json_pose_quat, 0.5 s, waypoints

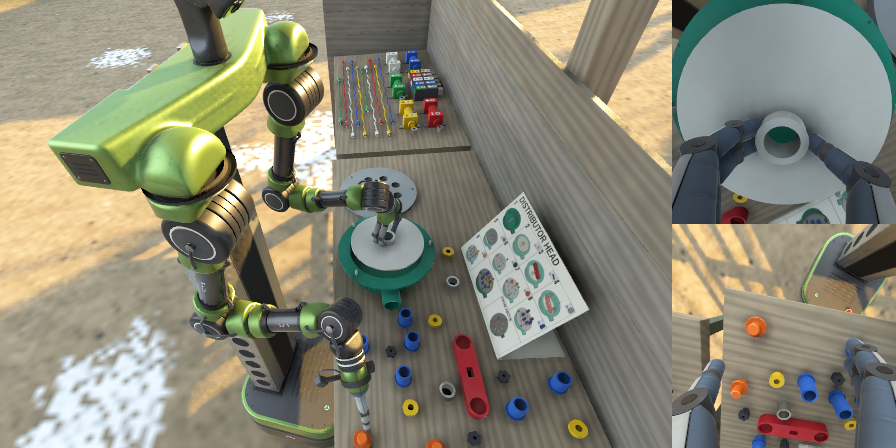R 333 -288 984, 1 -1 -100, -52 85 -1, 126, tips 0 -75 146, 12 74 147, -12 74 147. L 327 236 963, -1 -2 -100, 47 88 -2, 44, tips 0 30 144, 12 -31 146, -12 -31 146. Base. Camera 427 -587 1888, -22 66 -72, 97 25 -7
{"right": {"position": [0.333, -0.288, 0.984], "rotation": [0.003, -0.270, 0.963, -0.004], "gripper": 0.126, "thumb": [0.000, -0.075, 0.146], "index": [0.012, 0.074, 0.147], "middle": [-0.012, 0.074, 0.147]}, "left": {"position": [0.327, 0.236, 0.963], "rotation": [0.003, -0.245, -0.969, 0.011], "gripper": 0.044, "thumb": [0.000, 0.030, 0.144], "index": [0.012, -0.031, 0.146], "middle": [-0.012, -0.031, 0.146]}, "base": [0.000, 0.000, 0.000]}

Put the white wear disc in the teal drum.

{"left": {"position": [0.326, 0.234, 0.946], "rotation": [0.002, -0.251, -0.968, 0.014], "gripper": 0.030, "thumb": [0.000, -0.009, 0.126], "index": [0.012, 0.003, 0.134], "middle": [-0.012, 0.004, 0.133]}}
